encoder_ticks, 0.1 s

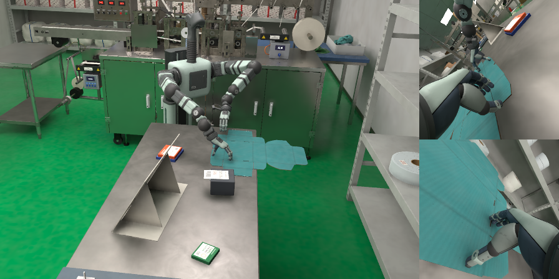R joints 97 30 53 51 23 -23 -79, 686 -251 812, 5 2 -100, 85 52 5, 81, tips 13 -14 102, 17 89 104, 4 87 105, -11 90 102. L joints 106 19 57 117 17 36 -54, 458 -64 838, 20 -21 -96, -68 67 -29, 31, tips 13 -18 104, 18 -61 105, 3 -61 105, -10 -62 102. Torso joints 649. Base. Camera 2076 -1483 1814, -70 57 -44, 62 78 3
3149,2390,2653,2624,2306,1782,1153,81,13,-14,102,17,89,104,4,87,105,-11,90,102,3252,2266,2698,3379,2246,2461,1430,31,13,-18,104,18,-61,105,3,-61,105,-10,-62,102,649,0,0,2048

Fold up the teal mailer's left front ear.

3121,2376,2649,2593,2298,1768,1151,74,12,-3,105,17,89,104,3,95,105,-11,90,102,3236,2260,2687,3364,2226,2462,1412,31,13,-18,104,18,-62,105,4,-61,105,-10,-62,102,648,0,0,2048
